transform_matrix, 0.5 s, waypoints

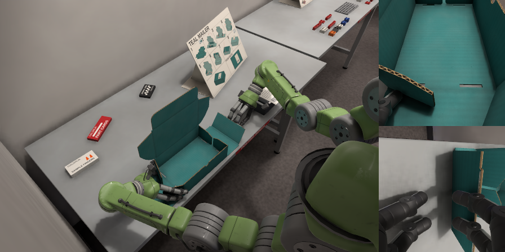R 529 -253 37, 2 73 -68, 1 68 73, 29, tips 18 -24 147, 18 20 147, -18 20 147, -18 -22 147. L 544 142 28, 0 -81 -59, -100 2 -3, 126, tips 19 89 138, 18 -87 141, -18 -59 147, -18 78 144. Base. Camera 103 462 893, 48 -48 -73, -73 -68 -2
right matrix: -1.000 0.012 0.019 0.529 0.022 0.684 0.729 -0.253 -0.004 0.729 -0.684 0.037; gripper: 0.029; thumb: 0.018 -0.024 0.147; index: 0.018 0.020 0.147; middle: -0.018 0.020 0.147; ring: -0.018 -0.022 0.147
left matrix: -0.038 -0.999 -0.002 0.544 -0.591 0.024 -0.806 0.142 0.806 -0.029 -0.591 0.028; gripper: 0.126; thumb: 0.019 0.089 0.138; index: 0.018 -0.087 0.141; middle: -0.018 -0.059 0.147; ring: -0.018 0.078 0.144
base: 0.000 0.000 0.000

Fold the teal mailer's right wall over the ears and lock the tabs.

right matrix: -1.000 0.015 0.012 0.531 0.019 0.698 0.716 -0.206 0.003 0.716 -0.698 0.081; gripper: 0.051; thumb: 0.018 -0.030 0.147; index: 0.018 0.036 0.146; middle: -0.018 0.037 0.146; ring: -0.018 -0.031 0.146
left matrix: -0.021 -1.000 -0.022 0.541 -0.581 0.030 -0.814 0.140 0.814 -0.005 -0.581 0.018; thumb: 0.019 0.090 0.137; index: 0.018 -0.088 0.140; middle: -0.018 -0.056 0.148; ring: -0.018 0.072 0.147
